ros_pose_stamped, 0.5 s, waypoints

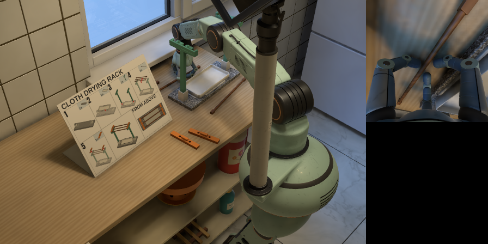R 648 -214 1, 0 0 -100, -100 3 0, 28, tips 0 -22 133, 19 11 133, -19 11 133. Base. Camera -539 1035 1289, 51 -54 -67, -72 -69 0
pose: {position: {x: 0.6483, y: -0.2142, z: 0.0012}, orientation: {x: -0.695, y: 0.719, z: -0.002, w: 0.001}}
gripper: {position: 0.0283}
thumb: {thumb_x: 0.0000, thumb_y: -0.0221, thumb_z: 0.1330}
index: {index_x: 0.0194, index_y: 0.0112, index_z: 0.1327}
middle: {middle_x: -0.0188, middle_y: 0.0113, middle_z: 0.1329}
base: {forward: 0.0000, left: 0.0000, turn_left: 0.000}

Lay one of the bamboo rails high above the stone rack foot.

pose: {position: {x: 0.6484, y: -0.2142, z: 0.0005}, orientation: {x: -0.699, y: 0.716, z: -0.002, w: -0.003}}
gripper: {position: 0.0281}
thumb: {thumb_x: 0.0000, thumb_y: -0.0209, thumb_z: 0.1329}
index: {index_x: 0.0193, index_y: 0.0112, index_z: 0.1327}
middle: {middle_x: -0.0184, middle_y: 0.0108, middle_z: 0.1325}
base: {forward: -0.0006, left: -0.0004, turn_left: 0.000}
